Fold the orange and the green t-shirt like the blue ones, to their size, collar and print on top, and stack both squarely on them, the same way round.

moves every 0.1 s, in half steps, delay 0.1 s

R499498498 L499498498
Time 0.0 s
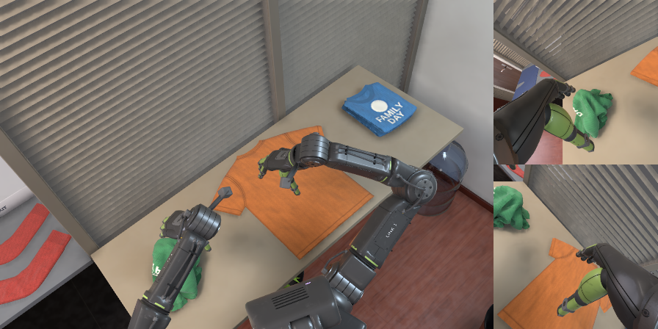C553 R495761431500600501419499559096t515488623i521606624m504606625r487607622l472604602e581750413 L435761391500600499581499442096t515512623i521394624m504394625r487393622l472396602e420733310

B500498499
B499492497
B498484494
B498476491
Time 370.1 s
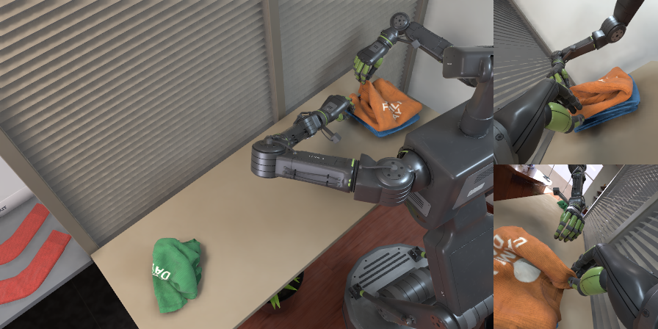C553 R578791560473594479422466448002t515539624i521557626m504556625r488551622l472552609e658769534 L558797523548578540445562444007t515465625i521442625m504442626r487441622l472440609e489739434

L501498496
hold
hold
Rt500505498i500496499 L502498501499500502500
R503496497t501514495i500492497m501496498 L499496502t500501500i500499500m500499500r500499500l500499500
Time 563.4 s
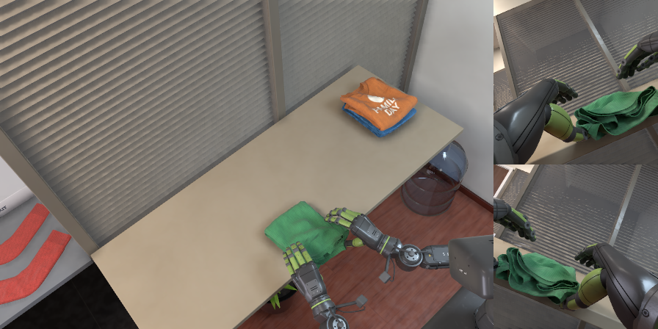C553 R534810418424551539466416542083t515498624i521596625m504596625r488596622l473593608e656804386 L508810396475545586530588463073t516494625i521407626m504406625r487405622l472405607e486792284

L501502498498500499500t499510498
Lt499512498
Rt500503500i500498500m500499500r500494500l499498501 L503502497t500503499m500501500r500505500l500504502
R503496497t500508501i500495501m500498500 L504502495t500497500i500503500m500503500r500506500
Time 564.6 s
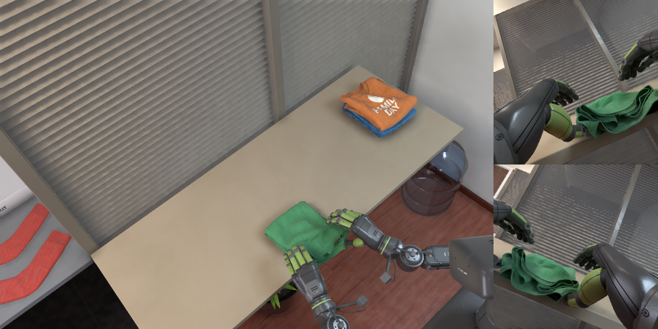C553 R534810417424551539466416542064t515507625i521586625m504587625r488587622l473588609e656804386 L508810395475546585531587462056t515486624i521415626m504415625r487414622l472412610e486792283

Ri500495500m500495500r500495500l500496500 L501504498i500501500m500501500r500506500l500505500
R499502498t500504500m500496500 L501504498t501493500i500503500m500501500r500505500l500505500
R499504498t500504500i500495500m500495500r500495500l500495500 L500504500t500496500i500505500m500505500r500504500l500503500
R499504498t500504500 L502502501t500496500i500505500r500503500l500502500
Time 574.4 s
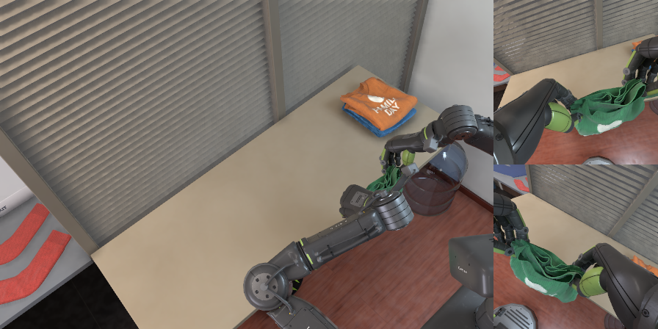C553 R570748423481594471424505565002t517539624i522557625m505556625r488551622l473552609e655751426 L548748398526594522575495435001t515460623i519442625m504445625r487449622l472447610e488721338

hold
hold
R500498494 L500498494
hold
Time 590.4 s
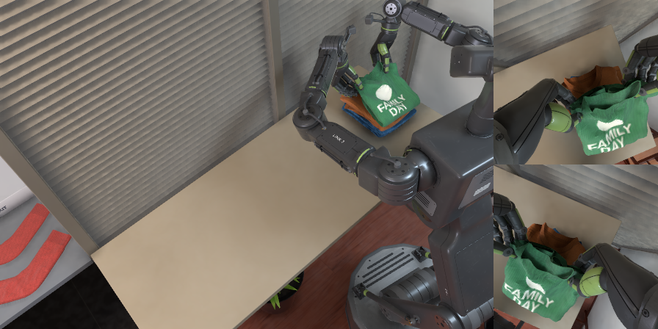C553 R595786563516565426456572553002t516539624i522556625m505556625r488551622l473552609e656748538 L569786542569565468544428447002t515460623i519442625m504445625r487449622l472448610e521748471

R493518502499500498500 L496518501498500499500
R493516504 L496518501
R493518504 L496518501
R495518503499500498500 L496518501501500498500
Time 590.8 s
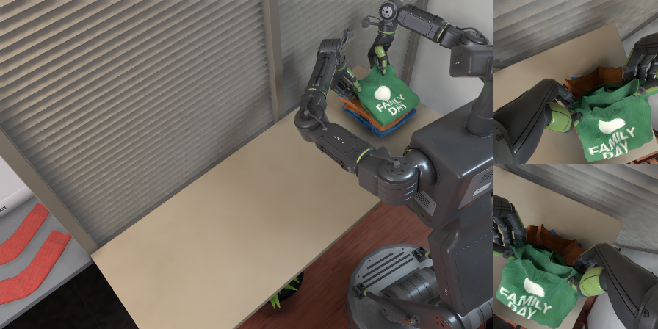C553 R593790565517564425456573552002t516539624i522556625m505556625r488551622l473552609e653749538 L569791543569564468543427447002t515460623i519442625m504445625r487449622l472448610e522749472

R495518503 L496518501499500498500
R493516504 L496516501
R493512502 L496512501
R498506499 L496508499
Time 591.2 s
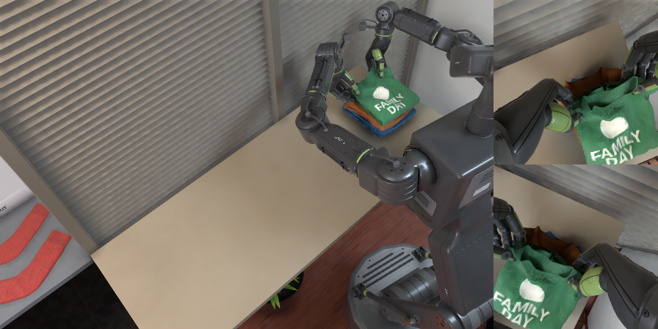C553 R592795567518563424457574552002t516539624i522556625m505556625r488551622l473552609e649750537 L568795544570563467542426448002t515460623i519442625m504445625r487449622l472448610e523752472

R499502498500500500500 L499504498
hold
hold
hold
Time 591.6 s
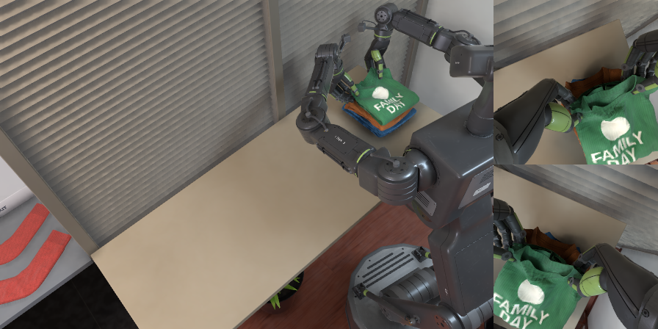C553 R591796567518563424457574551002t516539624i522556625m505556625r488551622l473552609e647750537 L567796545570563467542426448002t515460623i519442625m504445625r487449622l472448610e523752472

hold
hold
R504496495
hold
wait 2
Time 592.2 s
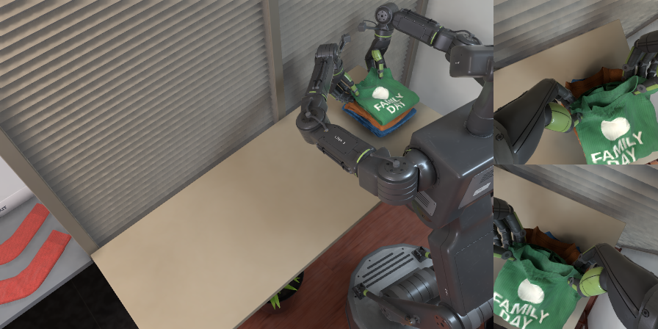C553 R592795567518563424457574552002t516539624i522556625m505556625r488551622l473552609e648750537 L567796545570563467543426448002t515460623i519442625m504445625r487449622l472448610e523752472

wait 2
R499498496 L499498496
R498498493 L498498493
R498498493 L496498493
R498498493
L497498495
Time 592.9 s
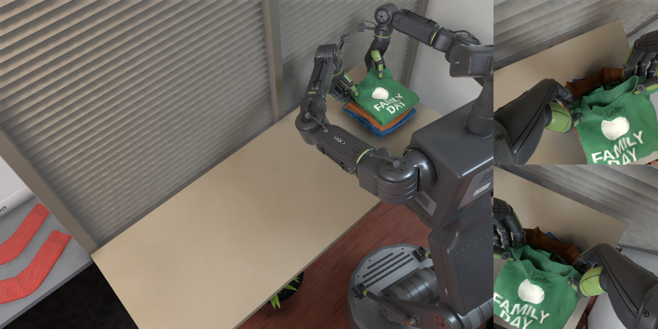C553 R591796566518563424457574552002t516539624i522556625m505556625r488551622l473552609e648750537 L567796544570563467543426448002t515460623i519442625m504445625r487449622l472448610e523752472

Rt501521492i498488496m499494498r500501500l499502500 L499498496t503481492i501513495m500506497r500499500l500498500
R502496494t500506498i498497499m499500500r500506500l500505500 Lt501495498i501504498m500500499r500493500l500494500
Rt499496500i499503500m500504500r500507500l500507500 L502496494t500505501i501498500m500496500r500490500l500490500
R504494493t499494500i500505500m500506500r500510500l500507500 L502494494t500509501i500496500m500493500r500493499
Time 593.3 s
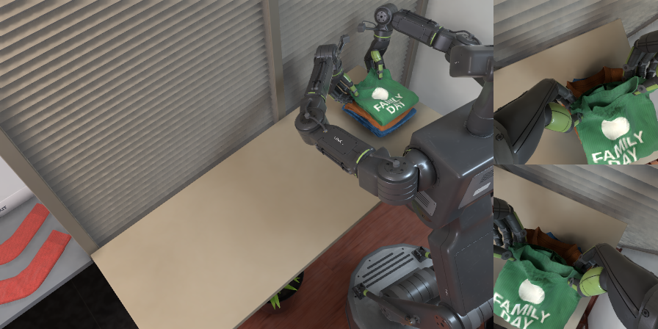C553 R591795566518563424457574552004t516538624i521557625m504557625r488554621l473556609e648750537 L567796544570563467543426448003t515461623i521441625m504443625r487445622l472444610e523752471

Rt499492500i500507500m500506500l500507500 L502494494t500510501i500495500m500493500r500493500l501494500
R502494494t500493500i500506500m500505500r500507500l500507500 L502494494t500509501i500495500m500494500r500494500l500493500
R502494494l500506500 L502494494t500504500r500495500
R502492494t500496500i500504500m500504500r500505500l500506500 L502494494t500504500i500496500m500496500r500495500l500494500
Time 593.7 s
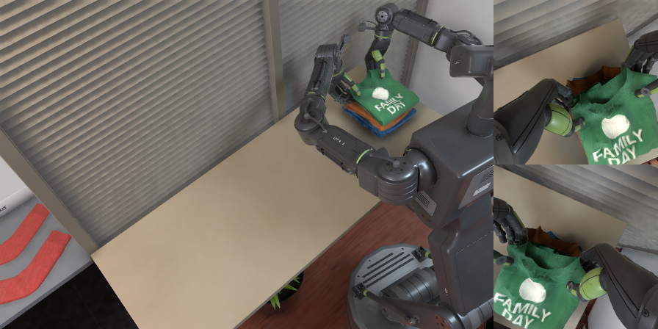C553 R592795566518563424457574552020t515529624i521564625m504564625r488564622l473565609e649751537 L567795543570563467543426448021t515472624i521436625m504435625r487436622l473435610e522752471

R502494494 Lt500502500
R502494494t500496500i500503500m500504500r500504500l500504500 L501496496t500503500i500497500m500497500r500496500l500496500
R504496495i500502500 L501496496i500498500
R505498497i500502500r500502500l500502500 L499496496t500502500i500498500m500498500r500498500
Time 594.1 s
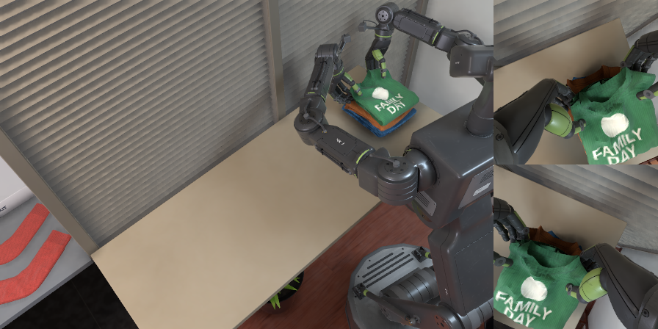C553 R592794565518563424457574552028t515526624i521568625m504568625r488569622l473571609e649750537 L567795543570563467543426448028t515475624i521432625m504432625r487431622l473429610e522752471

R506498502 L494496492m500499500
R507498506t500499500i500501500m500501500r500501500l500501500 L488498490t500501500i500499500m500499500r500499500l500499500
R509498511 L484500489
R513498512t500499500i500501500m500501500r500501500l499501500 L481500486t500501500i500499500m500499500r500499500l500498500
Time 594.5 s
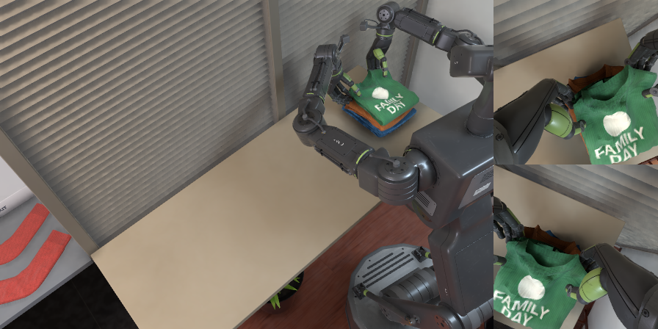C553 R593794567518563424457574552031t515524624i521570625m504570625r488570622l473572609e649750537 L566794542570563467543426448031t515476624i521430625m504430625r487430622l473428610e521752470

R517498513 L479498486r500499500
R517498513t500499500i500501500m500501500r500501500l500501500 L480498484t500501500m500499500r500499500
R515498513l500501500 L482498484
R516498511t500499500 L484498485t500501500i500499500
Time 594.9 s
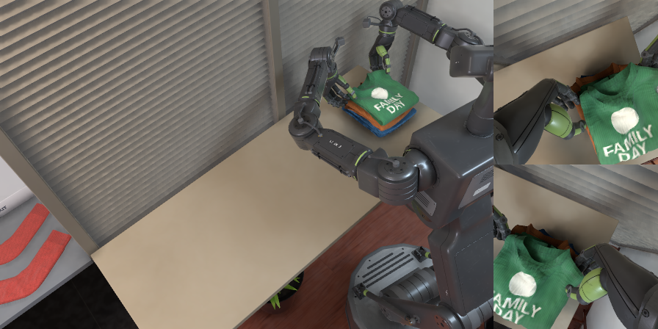C553 R596794571518563424457574552032t515523624i521571625m504571625r488571622l473573609e648749537 L561795540570563467543426448033t515477624i521429625m504429625r487429622l473426610e518753467

R516498511 L483496487e491494495
R516496511l500501500 L482496484m500499500r500499500e490494493
R516496509 L482496484e490498491
R518496509 L482498484e490500491
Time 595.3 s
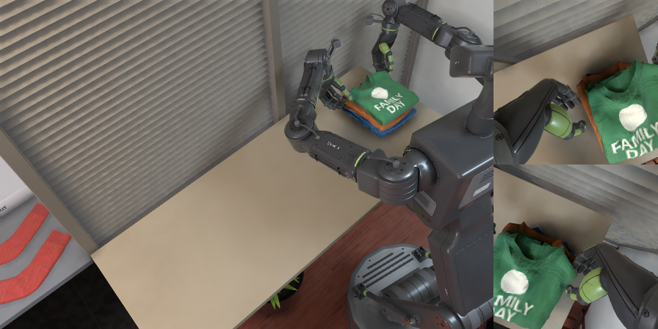C553 R600794574518563424457574551033t514523624i521571625m504571625r488572622l473574609e647748537 L557794537570563467543426448034t514477624i521428626m504428625r487428622l473426610e515752465

R516498509 L485498485
R514498508t501499500i500501500m500501500r500501500 L485498485t501501500l500499500
R512496503 L489498487
R508496500 L494496492t500501500
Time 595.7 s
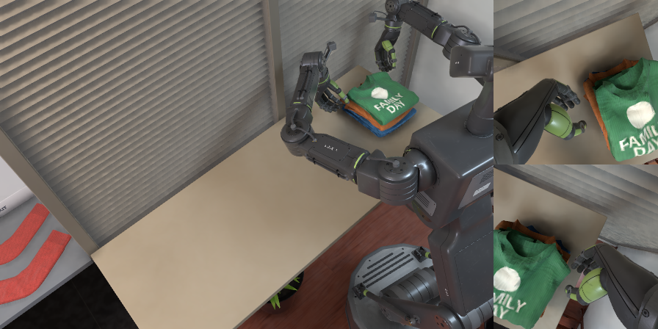C553 R602794577518563424457574551034t515523624i521571625m504571625r488572622l473574609e645746537 L554794535570563467543426448035t515478624i521428626m504428625r487428622l472426610e512752462

L497496495
hold
hold
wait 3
R503498490 L502498499
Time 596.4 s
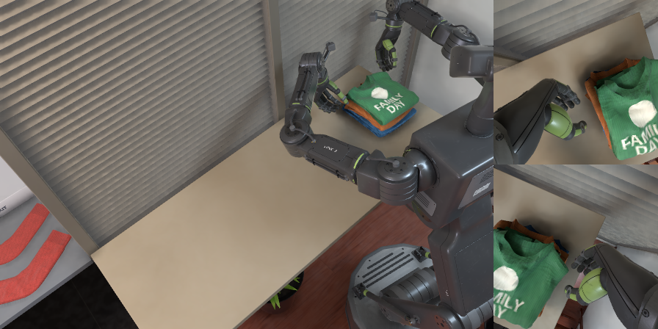C553 R603794578518563424457574552035t515522624i521572625m504572625r488573622l473574609e644745536 L553794534570563467542426448035t515478624i521428626m504428625r487428622l472426610e511752461

R505498489
hold
hold
hold
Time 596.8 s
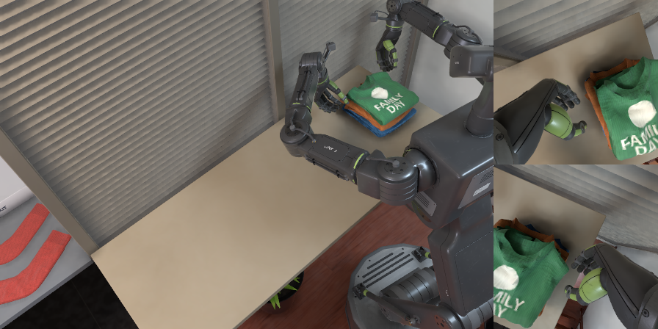C553 R604794577518563424457574552035t515522624i521572625m504572625r488573622l473574609e646746537 L553794534570563467542426448035t515478624i521428626m504428625r487428622l472426610e511753461

R500494494 L499496496
R502490494t500499500m500501500r500501500l500501500 L499492496t500501500i500499500m500499500r500499500l500499500
R502486494502500501500 L499486496
R504482495t500498500i500502500m500501500r500501500l500502500 L501480496502500501500t500502500i500498500m500498500r500498500l500498500
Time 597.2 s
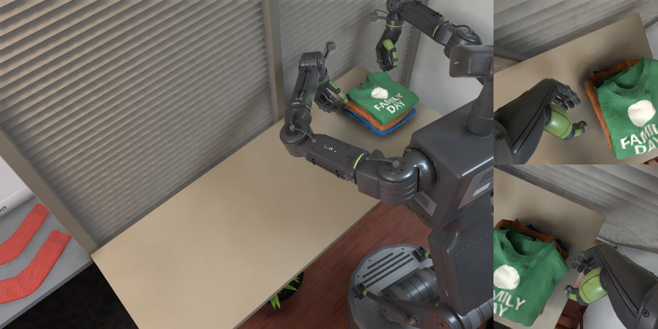C553 R604793577518563424457574552036t515521624i521572625m504573625r488573622l473575609e646746537 L553794534570563467542426448036t515479624i521428626m504427625r487427622l472425610e511752461

R505476495503500503500m500501500r500501500 L501476496503500503500m500499500r500499500
R505470495503500503500t500498500i500502500m500502500r500502500l500502500 L500472494503500503500t500502500i500498500m500498500r500498500
R504470495503500503500 L500470494503500503500m500499500r500499500
R502468492503500503500t500496500i500503500m500504500r500504500l500504500 L502468494503500503500t500504500i500496500m500496500r500496500l500496500
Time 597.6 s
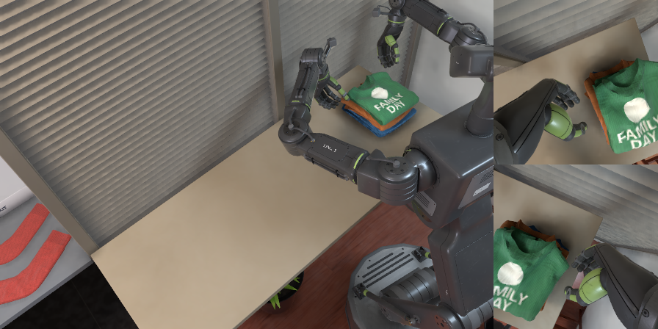C553 R604788577517565426456572553040t515520624i521574625m504574625r488575622l473577609e650745538 L553789534569565469544428447040t515481624i521426626m504426625r487425622l472424610e510750461

R505468491505500504500i500503500l500503500 L502468494505500504500i500497500m500497500
R507468491507500504500t500494500i500506500m500505500r500505500l500505500e526488505 L504468493505500505500t500505500i500495500m500495500r500495500l500495500
R507468490509498505500t500495500i500505500m500505500r500505500l500505500 L507466491506502508500t500505500i500495500m500495500r500495500l500495500
R508466486511498505500t500495500i500505500m500505500r500505500l500505500 L509466490507502510500t500505500i500495500m500495500r500495500l500495500
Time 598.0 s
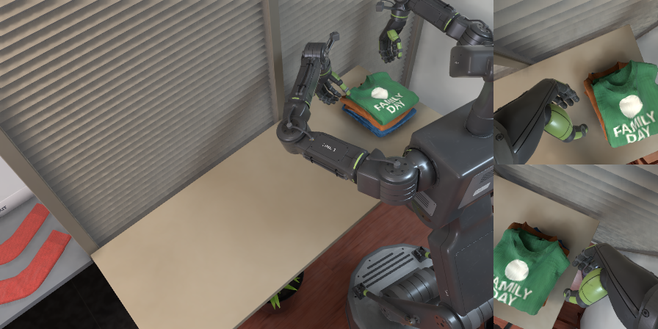C553 R605782576515569429454569556050t515514624i521579626m504579625r488580622l473582609e656743539 L554782533567569471546431444049t515485624i521421626m504421625r487420622l472418610e509747460

R511466482510498507500t500494500i500506500m500506500r500506500l500503500 L512468487507502510500t500507500i500494500m500494500r500494500l501497500
R512468479510498507500l500504500 L517468484507502510500l500496500
R515468475511498505500t500493500i500507500m500507500r500507500l500505499 L520468481507504510500t500507500i500493500m500493500r500493500l500495499
R518468472511498505500i500504500m500504500r500504500l500502500 L521468477508504509500i500495500m500495500r500495500
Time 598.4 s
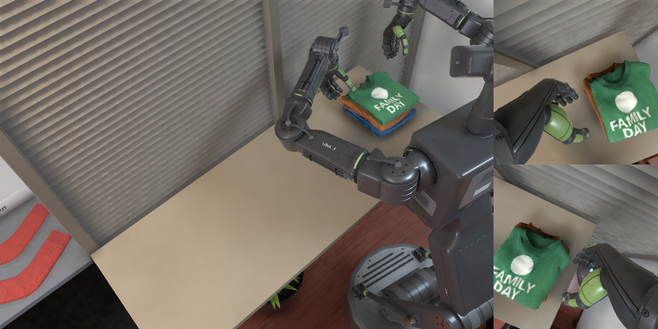C553 R607776573513575435450561561063t515508624i521586626m504586625r487586622l473588609e666743539 L556776530560575474551439439063t514492624i521414626m504414625r487414622l472412609e508743459

R521468471509498505500t500492500i500508500m500508500r500508500l500507498 L524468476506502508500t501508500i500492500m500492500r500492500l500493497
R522468467509498505500t500495500i500504500m500504500r500504500l500505498 L526468474505502510500t501505500i500495500m500495500r500495500
R523468465511498505500t500491500i500508500m500508500r500508500l500508497 L529468473507502510500t500508500i500492500m500492500r500492500l500492497e500474500
R525468463511498505500t500495500i500504500m500505500r500505500l499505498 L529468471507502510500
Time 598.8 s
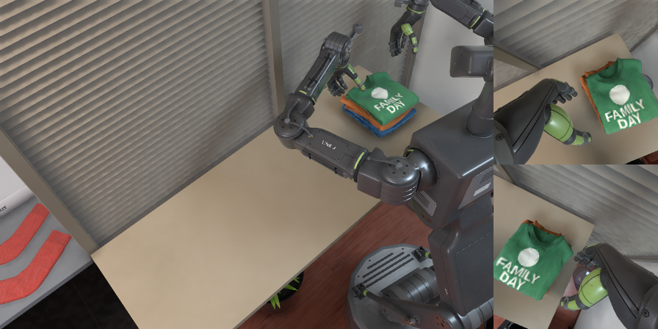C553 R611770568512580441448555565077t515501624i521593626m504593625r487594622l473593608e677743538 L561770526555580476553445436078t515499624i521406626m504406625r487406622l472406607e507740459

R527470462509498505500t500492500i499505500m500509500r500508500l499508496 L532470470508502509500t500508500i500493500m500492500r500492500l500494497
R526472462509498505500t500496500i500504500m500505500 L532472470506502508500i500495499
R523474465507498504500t500494499i500507499m500506500r500506500l499506497e538488490 L528474475504502507500t500505499i500495499m500494500r500495500l500496498
R516478471507498504500m500504500r500505500l499506497e527490491 L523480479505502505500t500504499r500496500
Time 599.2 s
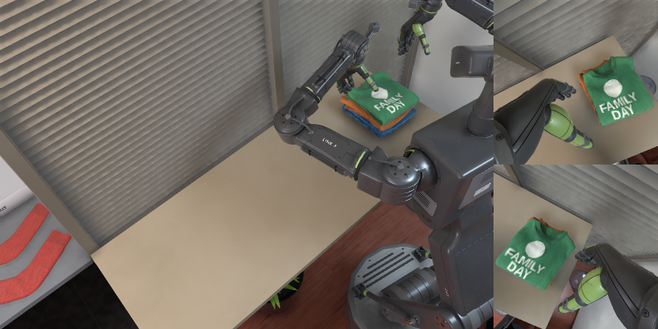C553 R617764560509586449444547569095t515492624i521602626m504602625r487603622l473599605e687742536 L568764520548586481556453432096t515509624i521397625m504397626r487396622l472398603e507735459

R512486480i500503499 L515486484503502503500l500498499
R506490487502498501500 L507490490
R502496492 L502496494
R499496496500500500500 L501498496500500500500
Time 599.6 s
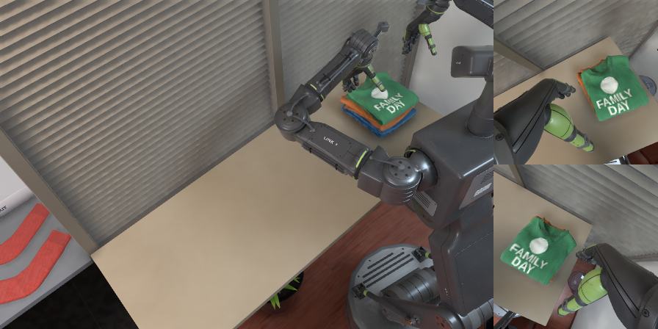C553 R620762557508587452443544569096t515488623i521605624m504606625r487607622l472604602e692741534 L571762517546587482557456431096t515513623i521395624m504394626r487393622l472395602e508732459

L501498496
hold
hold
hold
R499498498
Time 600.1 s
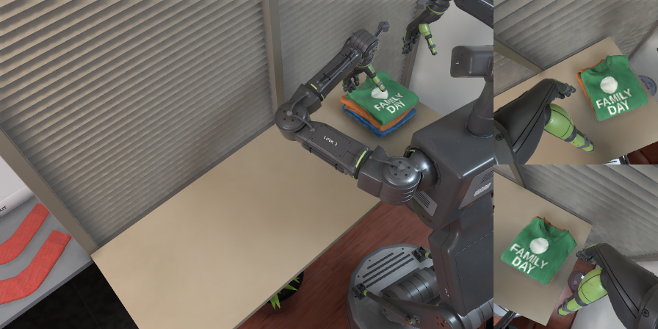C553 R620762557508587451443544569096t515488623i521606624m504606625r487607622l472604602e692741534 L571762517546587482557456431096t515513623i521395624m504394626r487393622l472395602e508732460

R496498499 L497498497
R496498499
hold
L499498496
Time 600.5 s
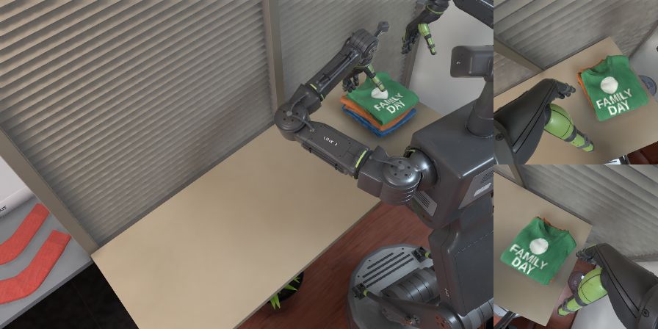C553 R619762557508587451443544569096t515488623i521606624m504606625r487607622l472604602e692741534 L571762517546587482557456431096t515513623i521395624m504394626r487393622l472395602e508732459

hold
hold
hold
hold
